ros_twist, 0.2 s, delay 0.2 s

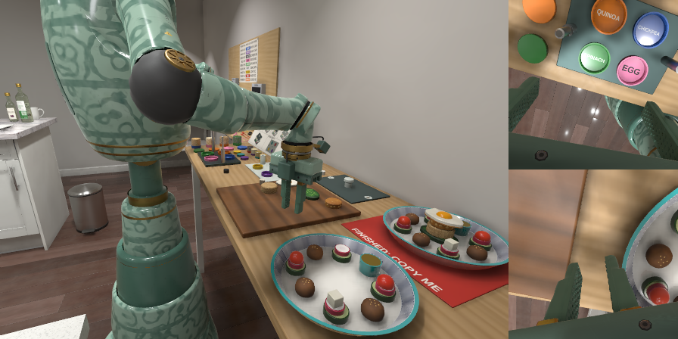R 292 -417 88, 0 0 -100, 36 -93 0, 27. L 307 353 192, 0 0 -100, 0 -100 0, 110. Base. Camera -33 -863 357, 42 85 -32, 90 -44 2

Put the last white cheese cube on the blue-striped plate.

right_twist: {linear: {x: 0.078, y: 0.293, z: 0.002}, angular: {x: 0.01, y: -0.01, z: 0.59}}
right_gripper: {position: 0.027}
left_twist: {linear: {x: 0.000, y: 0.000, z: 0.000}, angular: {x: 0.00, y: 0.00, z: 0.00}}
left_gripper: {position: 0.110}
cmd_vel: {linear: {x: 0.000, y: 0.000}, angular: {z: 0.00}}
